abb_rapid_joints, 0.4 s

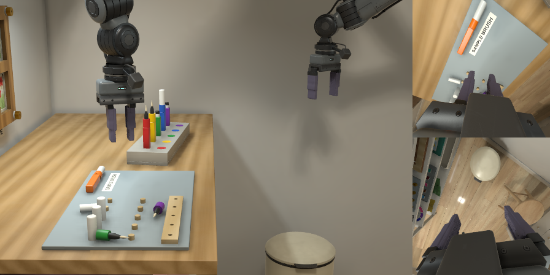R joints -58 12 -3 122 -8 -64 29, 80 -249 139, 0 0 -100, -17 -99 0, 94. L joints 22 86 -92 101 -20 -14 66, 152 519 138, 0 0 -100, -50 -87 0, 29. Torso joints 696. Base. Camera -761 1309 437, 63 -74 -25, -76 -65 0
T_ROB_R: MoveAbsJ [-57.7,12.0,-3.4,122.4,-8.3,-63.6,29.2], vmax, fine, tool0;
T_ROB_R: g_MoveTo 94.0;
T_ROB_L: MoveAbsJ [22.0,86.0,-92.4,101.4,-20.3,-14.5,65.6], vmax, fine, tool0;
T_ROB_L: g_MoveTo 28.7;
Set_torso [695.7];
Set_base [0.0,0.0,0.0];

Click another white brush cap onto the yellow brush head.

T_ROB_R: MoveAbsJ [-57.7,12.0,-3.4,122.4,-8.2,-63.6,29.2], vmax, fine, tool0;
T_ROB_L: MoveAbsJ [15.1,85.5,-95.9,87.6,-9.2,-2.1,72.6], vmax, fine, tool0;
Set_base [0.0,-0.1,0.0];
